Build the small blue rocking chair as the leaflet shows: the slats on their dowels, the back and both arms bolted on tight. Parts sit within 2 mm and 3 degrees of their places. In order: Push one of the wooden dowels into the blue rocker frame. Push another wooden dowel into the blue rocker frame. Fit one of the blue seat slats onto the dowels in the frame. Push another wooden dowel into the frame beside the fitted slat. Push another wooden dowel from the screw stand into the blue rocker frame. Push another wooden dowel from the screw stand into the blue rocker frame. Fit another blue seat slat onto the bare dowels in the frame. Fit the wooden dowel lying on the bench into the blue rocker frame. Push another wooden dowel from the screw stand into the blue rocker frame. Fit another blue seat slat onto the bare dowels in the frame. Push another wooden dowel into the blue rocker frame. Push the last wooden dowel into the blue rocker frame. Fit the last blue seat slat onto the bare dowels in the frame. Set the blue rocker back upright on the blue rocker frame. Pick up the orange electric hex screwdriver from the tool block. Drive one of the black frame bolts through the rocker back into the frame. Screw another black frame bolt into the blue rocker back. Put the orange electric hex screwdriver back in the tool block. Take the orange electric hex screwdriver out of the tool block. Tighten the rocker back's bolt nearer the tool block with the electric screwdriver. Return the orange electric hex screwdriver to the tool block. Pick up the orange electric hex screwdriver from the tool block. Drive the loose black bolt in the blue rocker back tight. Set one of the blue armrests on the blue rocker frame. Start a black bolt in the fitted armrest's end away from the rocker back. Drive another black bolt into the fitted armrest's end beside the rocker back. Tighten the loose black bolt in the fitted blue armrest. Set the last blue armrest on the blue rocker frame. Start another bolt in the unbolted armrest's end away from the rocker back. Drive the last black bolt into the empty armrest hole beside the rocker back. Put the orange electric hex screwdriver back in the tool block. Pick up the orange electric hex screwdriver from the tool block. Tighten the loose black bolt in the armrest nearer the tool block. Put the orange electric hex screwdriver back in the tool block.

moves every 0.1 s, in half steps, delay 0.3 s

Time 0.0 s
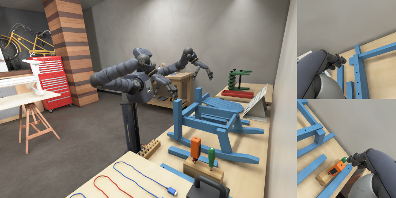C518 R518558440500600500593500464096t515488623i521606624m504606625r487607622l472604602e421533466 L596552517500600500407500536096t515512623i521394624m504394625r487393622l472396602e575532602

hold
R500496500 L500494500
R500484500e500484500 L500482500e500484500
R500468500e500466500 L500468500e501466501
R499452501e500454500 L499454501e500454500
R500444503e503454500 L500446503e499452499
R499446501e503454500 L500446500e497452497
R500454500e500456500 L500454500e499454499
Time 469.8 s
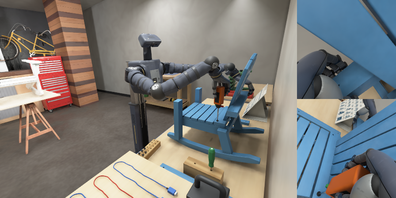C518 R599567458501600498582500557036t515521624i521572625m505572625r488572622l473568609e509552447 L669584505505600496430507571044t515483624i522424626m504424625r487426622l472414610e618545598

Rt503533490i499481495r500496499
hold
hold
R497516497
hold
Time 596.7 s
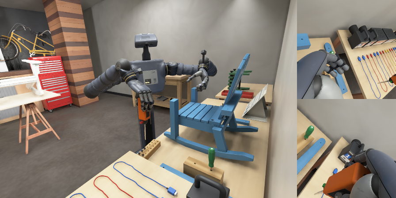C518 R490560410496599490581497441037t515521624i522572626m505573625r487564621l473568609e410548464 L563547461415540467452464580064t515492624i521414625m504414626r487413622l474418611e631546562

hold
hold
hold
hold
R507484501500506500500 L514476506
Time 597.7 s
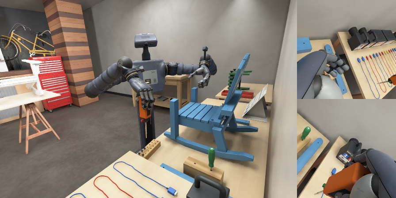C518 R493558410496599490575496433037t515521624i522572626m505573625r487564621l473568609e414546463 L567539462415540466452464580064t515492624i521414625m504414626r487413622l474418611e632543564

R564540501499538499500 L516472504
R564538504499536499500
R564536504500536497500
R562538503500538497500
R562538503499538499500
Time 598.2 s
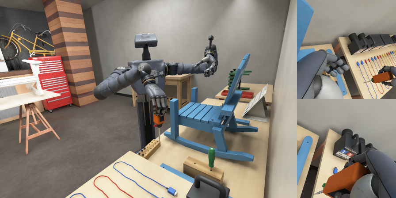C518 R510569410494600492548496412037t516521624i522572626m505573625r487564621l473568609e429550459 L574527464415540467452464580064t515492624i521414625m504414626r487413622l474418611e632540565

R564538504499538499500
R564538504499536499500
R562538503500536497500e582502508
R561538504500538497500
R562536503499538499500
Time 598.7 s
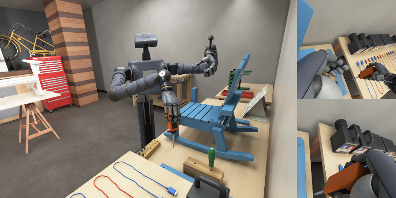C518 R527580411494600494515495401037t516521624i522572626m505573625r487564621l473568609e450554459 L574527464415540467452464580064t515492624i521414625m504414626r487413622l474418611e632540565

R564538504500536500500
R562538503501536499500e598486532
R561538504500536497500e599472537
R557536503499534499500e602466548
R540536503499524499500e581480544
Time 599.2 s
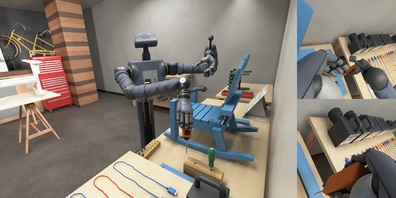C518 R544591411494600497481496402037t516521624i522572626m505573625r487564621l473568609e475553465 L574527464415540467452464580064t515492624i521414625m504414626r487413622l474418611e632540565

R518534501499514499500e548492528
R504522499e518498513
R499506499e506500503
Re499498499
hold
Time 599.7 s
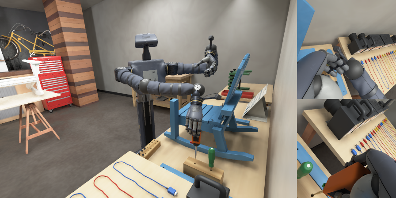C518 R553600412494600498463496407037t516521624i522572626m505573625r487564621l473568609e493549474 L574527465415540467452464580064t515492624i521414625m504414626r487413622l474418611e632540565

hold
R497508503
R494518503
R493522501
R497516500
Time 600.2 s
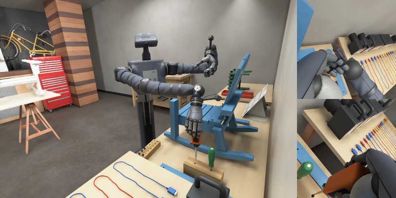C518 R553601412495600498463496407037t516521624i522572626m505573625r487564621l473568609e492549474 L574527465415540467452464580064t515492624i521414625m504414626r487413622l474418611e632540565

R500514500
R501512501
R500512503
R499510501
hold
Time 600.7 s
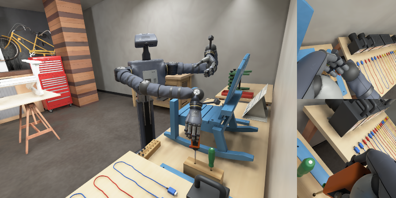C518 R552607412494600498463496407037t516521624i522572626m505573625r487564621l473568609e492552474 L574527464415540467452464580064t515492624i521414625m504414626r487413622l474418611e632540565

hold
hold
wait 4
R499514501
R499530501
R499540501
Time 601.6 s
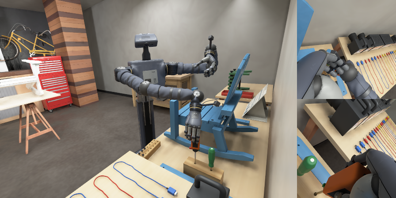C518 R552608412494600498463496407037t516521624i522572626m505573625r487564621l473568609e492553474 L574527464415540467452464580064t515492624i521414625m504414626r487413622l474418611e632540565

R500538500
R500534500
R500526503
R499522501
R500516500
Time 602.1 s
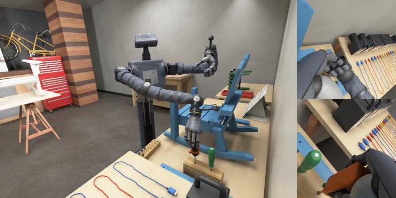C518 R552617412494600498463496407037t516521624i522572626m505573625r487564621l473568609e495557478 L574527464415540467452464580064t515492624i521414625m504414626r487413622l474418611e632540565

R499510501
Rt501528492
hold
hold
R500498500t500514497i499491498m500495499
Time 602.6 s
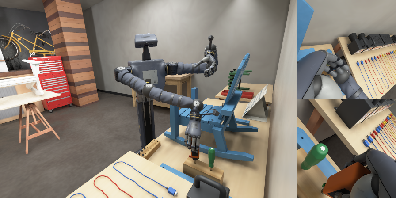C518 R552622412494600498463496407037t516521624i522572626m505573625r487564621l473568609e496559480 L574527464415540467452464580064t515492624i521414625m504414626r487413622l474418611e632540565

Rt501500500i500500501m500499500
Rt500499500i500502500m500501500r500502500l500502500
Rt500498500i500503500m500503500r500503500l500503500
Rt500497500i500504500m500504500r500505500l500505500
Rt500492500i500507500m500508500r500511500l500512500
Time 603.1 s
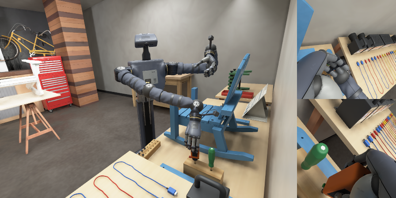C518 R552622412495600498463496407039t516519624i522573626m505573626r487565621l473568609e497558480 L574527464415540467452464580064t515492624i521414625m504414626r487413622l474418611e632540565

Rt500488500i500511500m500512500r500515501l501515500
Rt499491500i499509499m499508500r500515501
Rr500511500
Rl500502500
Rl499502500
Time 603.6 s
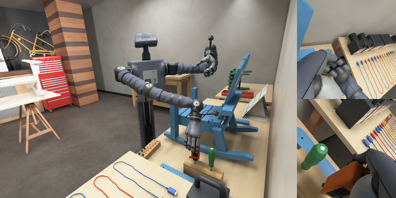C518 R552622412495600498463496407059t516510625i522583626m505584626r487578622l473583610e497558480 L574527465415540467452464580064t515492624i521414625m504414626r487413622l474418611e632540565

Rt500501500l499502500
hold
Rl500501500
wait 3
R500502500
hold
R500500500
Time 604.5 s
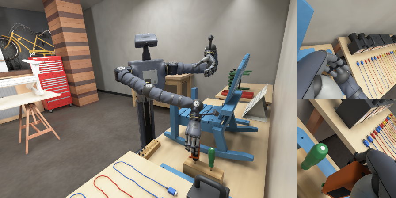C518 R552622412494600498463496407064t515508625i521586625m504586626r487587621l472589609e497558480 L574527465415540467452464580064t515492624i521414625m504414626r487413622l474418611e632540565

hold
hold
R500470500
R500438500
R499410499
R497394500e477454466
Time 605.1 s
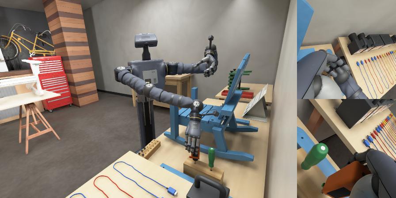C518 R552620412494600498463496407064t515508625i521586625m504586626r487587621l472589609e496558479 L574527465415540467452464580064t515492624i521414625m504414626r487413622l474418611e632540565

R499386499e480436472
R500390500e489432480
R500410500e496446490
R500436503e499466496
R499468501e503480497
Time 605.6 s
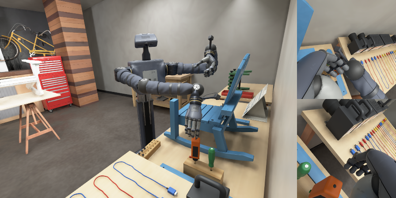C518 R552593412495600497463496407064t515508625i521586625m504586626r487587621l472589609e490545471 L574527465415540467452464580064t515492624i521414625m504414626r487413622l474418611e632540565

R499490499e500494500
hold
hold
R493498510500490500500t500496500i500504500m500505500r500504500l500504499e470498482
R486494520500478500500t500487500i500512500m500513500r500512500l500511496e443490463
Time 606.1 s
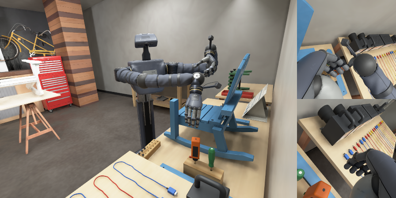C518 R552584412495600498463496407064t515508625i521586625m504586626r487587621l472589609e490540471 L574527464415540467452464580064t515492624i521414625m504414626r487413622l474418611e632540565

R476494527500468500500i500512500e426492458 Le501502499
R472496531501464501500r500509500
R472494534503462500500
R475494537503462500500 L499504499
R476492535503462500500 L494516489499508493500
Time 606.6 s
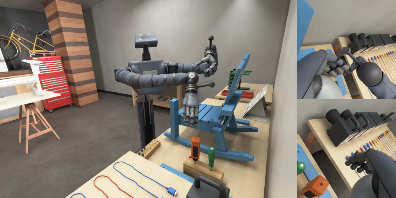C518 R548584417495600496483495402088t515495625i521598625m504598626r487598621l473598606e476539463 L574527464415540467452464580064t515492624i521414625m504414626r487413622l474418611e632540565

R475494534503462500500 L489532475497514483500
R473496533503462500500 L483546460496520476500
R473496533503462500500 L479554453494522472500
R473494533503460500500 L479558453496524470500
R475494534501460501500 L479556456496524470500
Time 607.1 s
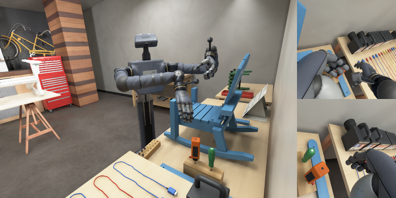C518 R541582426496600496518497402089t515495624i521599625m504599626r487600622l473598606e457540458 L572533460417548473456471585064t515492624i521414625m504414626r487413622l474418611e631542559

R475494534500462500500 L477556455494524472500
R475494534501462499500 L477558455493524470500e480508449
R475494534503462500500 L477558455494524469500e480504452
R475492534501462501500 L476556456496524470500
R475494534501462501500 L476556456494524472500
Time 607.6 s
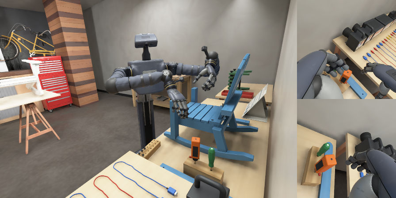C518 R534581435497600496552498414089t515495624i521599625m504599626r487600622l473598606e442541456 L567550448428569489471485594064t515492624i521414625m504414626r487413622l474418611e626546544

R477494534503462500500 L477556455494524472500
R483494534503462500500 L477558455494524472500
R487492535503462500500 L476558456493524470500
R490492535503462500500 L476558456493524470500
R494490537501462501500 L476556456494524472500
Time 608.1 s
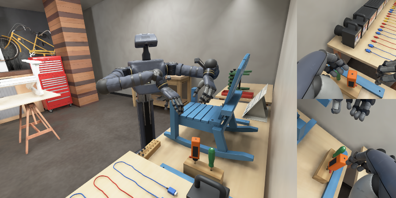C518 R529579444498600496578499438089t515495624i521599625m504599626r487600622l473598606e430542458 L561566437447585499491495599064t515492624i521414625m504414626r487413622l474418611e619548531

R499490538501462501500 L476558456496524470500
R501490538503462500500 L476560456494524469500
R506490540503462500500 L476558456493524470500
R509488540500462500500 L474558458494524472500
R511488540500462500500 L476558459494524472500e452498458
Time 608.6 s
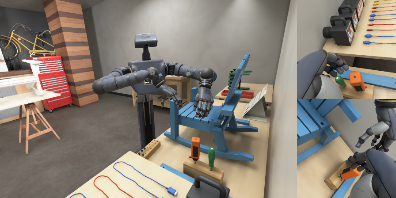C518 R527576454499600497595500469089t515495624i521599625m504599626r487600622l473598606e426542458 L556582425473596504513499599064t515492624i521414625m504414626r487413622l474418611e608550518

R511488540503462500500 L477558460494522472500e450502462
R511488540503462500500 L483552469494516477500e459510473
R511488540501462501500 L487546482497512486500e473514487
R511488540501462501500 L497526492
R511488540501462499500e523500497 L500508497
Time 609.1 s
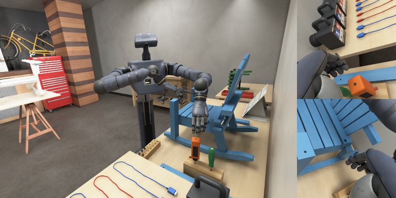C518 R530573465500600497600500504089t515495624i521599625m504599626r487600622l473598606e429542458 L551597415498600503533498594064t515492624i521414625m504414626r487413622l474418611e595552508

R513490541503462500500e525500497
R511490540501462501500e530496496
R511490540501462501500e533498496 L499500501
R511488540500462500500e534502497
R513486538501462499500
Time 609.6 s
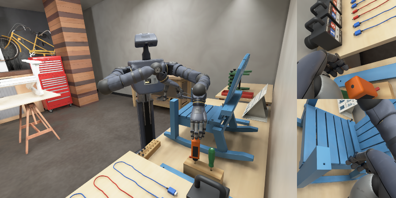C518 R533570475500600498592501538089t515495624i521599625m504599626r487600622l473598606e436541457 L550601413501600502535498594064t515492624i521414625m504414626r487413622l474418611e593553507

R511488540503462500500
R511490540501462501500
R510492538501464501500
R509502528501472501500
R506512520500482500500
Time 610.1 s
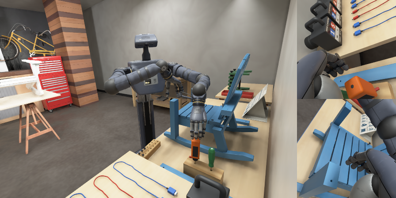C518 R536567486500600499573500568089t515495624i521599625m504599626r487600622l473598606e446542457 L550601413501600502535498594064t515492624i521414625m504414626r487413622l474418611e594553507

R501510510500492500500
hold
hold
hold
R503522503 L499520499497500500500
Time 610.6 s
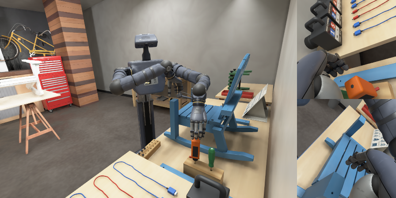C518 R537569490500600500562500578089t515495624i521599625m504599626r487600622l473598606e451544457 L550601413501600502535498594064t515492624i521414625m504414626r487413622l474418611e594553507

R503544506 L497540497496500501500
R501554504500502500500 L499554499
R501552501 L500554500497500500500
R499550501e493524504 L499554501
R499542501e489518503 L500552500
R500526500 L500548500
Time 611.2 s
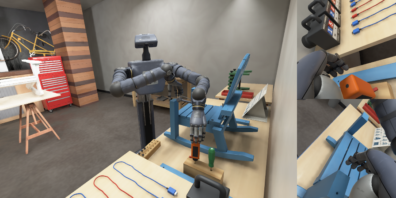C518 R538577491500600500563500578089t515495624i521599625m504599626r487600622l473598606e450549458 L550609413500600500535500594064t515492624i521414625m504414626r487413622l474418611e593559508

L499542501
L500524500
L500508500
hold
R499500501
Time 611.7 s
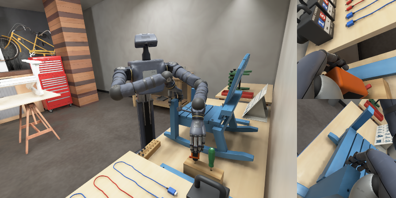C518 R538585491500600500563500577089t515495624i521599625m504599626r487600622l473598606e449552458 L550622413500600500535500594064t515492624i521414625m504414626r487413622l474418611e590564508

Rt500504500i500496500m500496500r500496500l500496502 Lt500495500i500504500m500504500r500504500l498496498
Rt500512500i500488500m500489500r500488500l500489504 Lt500487500i500512500m500512500r500512500l498504498
Ri500488500m500489500r500488500l500489503 Li500512500m500512500r500512500
Rt500510500i500488500m500488500r500488500l500489502 Lt500489500i500512500m500512500r500512500
Rt500509500i500495500m500495500r500495500l500495500 Lt500492500i500505500m500506500r500505500l500507499
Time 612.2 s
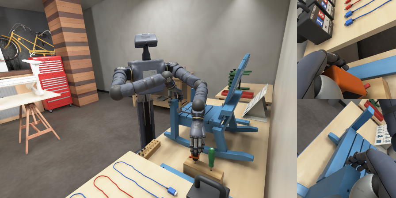C518 R538585491500600500563500577085t515497625i521596625m504597626r487598622l473596607e449552458 L550622413500600500535500594060t515490624i521416625m504416626r487415622l474417611e590564508

Rt500503500i500495500m500495500r500495500l500497500 Lt500502500i501500500m500501500r500506500l500506500
Rt500503500i500501500m500496500r500496500 Lt501484496i500507498m500504498r500502499l500507500
Rt501514499i500491500m500495499r500495500l500498500 Lt503467490i500517496m500508497r500504499
Rt502533494i499482498m500491498 Lt505455482i499523493m500512496r501506498
Rt504546487i499475496m500487497 Li499523493r501506499
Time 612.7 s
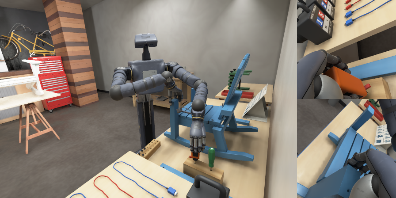C518 R538585491500600500563500577060t515509625i521584625m504584626r487584622l473583609e449552458 L550622413500600499535500594040t515482625i521427625m504427626r487428622l473427609e590564508

Rt503541489i499477496m500488497 Lt504457481i499526492m501515495l500503500
Rt503537490m501486497r500496500l500496500 Lt503458482
Rt502531493i500480497m501487498 Lt502460484m501514496
Rt501524496i500484498m500490499 Lt501463486i500524493m500513496
Rt501517498i500488499m500492499 Lt500466487i500522494m500512496r500505499
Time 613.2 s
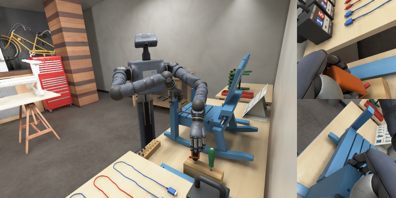C518 R538585491500600500563500578056t515513625i521583626m504584625r487580622l473581609e449552458 L550622413500600500535500594035t517478624i520427625m504428625r488428622l472431609e590564508

Rt500510499i500492499m500494499 L500496500t499470490i500518496m500510497r500504499
Rt500507499i500493499m500495499 L500476500t499472492
Rt500507499i500494499 L500452500t499474492i500517496m501509497
Rt500512499i499492499m500494499 L500434500i500516496
Rt500518498i499489499m500493499 L500428500t499475493i500515497m501508498r501503499e514462494
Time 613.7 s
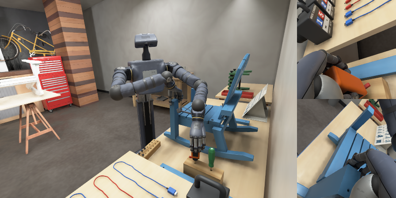C518 R538585491500600500563500577058t515511624i521583625m504583625r487576622l473577609e449552458 L550621413500600500535500594036t516479624i521427625m503428625r487428622l472432609e591563508

Rt501521498i499488499 L500428500e513462496
Rm500493499 L501428504500502500500t500472492i499516496m500509498e513464496
L517428520500508500500e528468508
Rt501519498m500492499 L534428540500514500500e550470527
Rt501517498 L550434558500518500500
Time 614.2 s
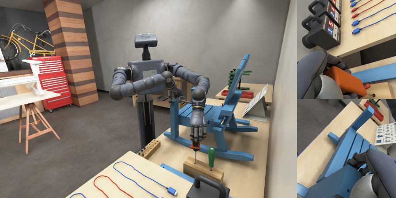C518 R538585491500600500563500578057t515511624i521583625m504583625r487576622l473577609e449552458 L550603413500600499535500594037t514479624i521428626m504428626r488428622l472432609e594555508

L557438565501522501500
L561442569501524501500
Rt500517498i500489499m500493499 L561442569500524500500
L560442571500524500500t501473492i500515496r500503499
Rt500516498 L560440571501524501500
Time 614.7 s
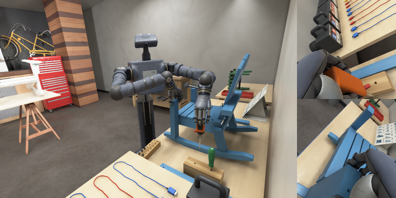C518 R538585491500600500563500578057t515511624i521583625m504583625r487576622l473577609e449552458 L562586427500600499550501586036t514479624i521428626m504428626r488428622l472432609e609549519

L562442571501524501500e541478555
L562442571501524501500e537476554
L561442569500524500500e533476552
L560442571500524500500
L558444566501524501500
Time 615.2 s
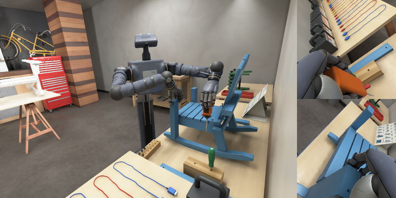C518 R538585491500600500563500578057t515511624i521582625m504583625r487576622l473577609e449552458 L579572446499600499568501574036t514479624i521428625m504428626r488428622l472432609e622544534

Rt501518498 L552454558501522501500
L535486538500514500500
L517516520500506500500
L504522507
hold
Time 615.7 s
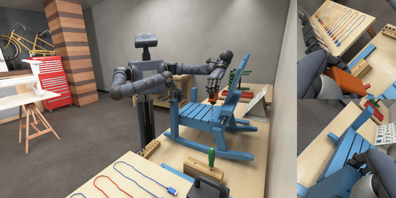C518 R538585491500600500563500578057t515510624i521582625m504583625r487576622l473577609e449552458 L592560461499600499580502560036t514479624i521428625m504428626r488428621l472432609e627541545

L500498500
hold
hold
L501502504
L503508508
L503508506
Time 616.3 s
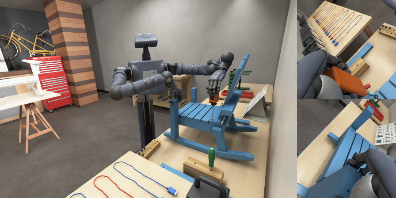C518 R538585491500600500563500578057t515510624i521582625m504583625r487576622l473577609e449552458 L593563462498600499581502559036t514479624i521428625m504428626r488428621l472432609e628542547

L500504503
L500500500
hold
hold
Lt502472492m501509497
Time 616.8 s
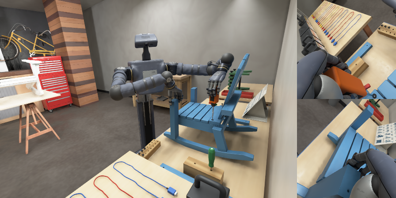C518 R538585491500600500563500578057t515511624i521582625m504583625r487576622l473577609e449552458 L593565463498600499581502559036t514479624i521428625m504428626r488428621l472432609e628543548

hold
L499498501
L499500501
L500504500
L500504500
L500506500
L500506500
hold
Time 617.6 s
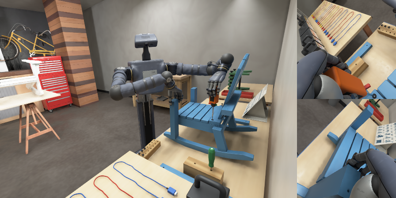C518 R538585491500600500563500578057t515510624i521582625m504583625r487576622l473577609e449552458 L593566463498600499581502559036t515479624i521428625m505428626r488428621l472432609e628543548

hold
Lt501470491i499517496m500509497
hold
L499500501
hold
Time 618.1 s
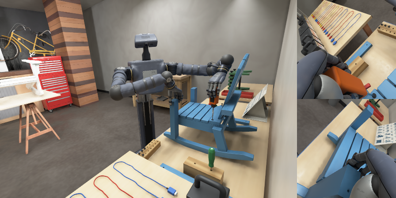C518 R538585491500600500563500578057t515510624i521582625m504583625r487576622l473577609e449552458 L593567463499600499581501559036t516479624i521428625m505428626r488428621l472432609e628544548

hold
hold
L499500499500486500500
L499500499500472500500t499471491r500502500
L499498499500466500500
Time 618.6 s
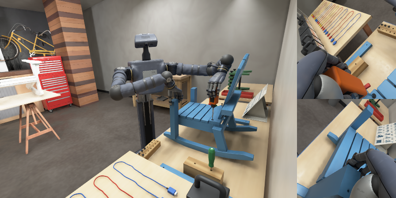C518 R538585491500600500563500578057t515510624i521582625m504583625r487576622l473577609e449552458 L593567463499600499581501559036t516479624i521428626m504428626r488428621l472432609e628544548

L499498499500466500500
L499498499499464501500e507488521
L499498499499464501500
L501498499500464500500t506472492i499515496
Rt502517499 L500498497500466500500t509472492i499513496
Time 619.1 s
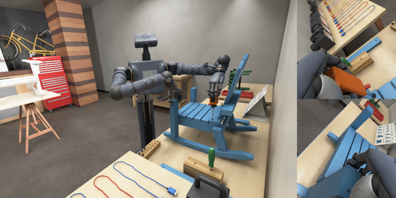C518 R538585491500600500563500578057t515510624i521582625m504583625r487576622l473577609e449552458 L593567462499600500563501578036t512479624i521429626m504427626r487426622l472432609e630543553

L499498499499478499500t513472493i499511497
hold
L501498501500494500500t518471493i499509498m499510497r500507498
Rt502519498
Lt520471493
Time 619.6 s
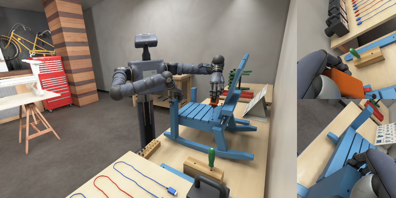C518 R538585491500600500563500578057t515510625i521582625m504583625r487576622l473577609e449552458 L593567462499600499542502591036t505480623i521432625m505427626r487423622l472432609e630542555

Rt502520498m500493499 L500498500500494500500t520471492r500506499
L500498500500484500500t521471492r500505499
Rt503520498 L500498497499472499500
L500498497499468499500t522470492m498511497
L500498500500466500500
